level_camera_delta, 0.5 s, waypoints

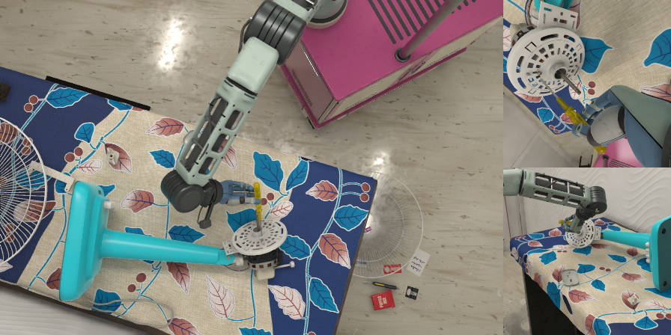R 7 1201 30, 99 12 -4, -12 99 4, 8, tips 19 32 104, 19 54 108, 3 49 106, -11 46 102, -15 30 83. Camera 1352, 0 100 9, 100 0 0

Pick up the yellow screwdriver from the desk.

R498507502510528421492t496529485i499485496m501490496r501496499l500500500
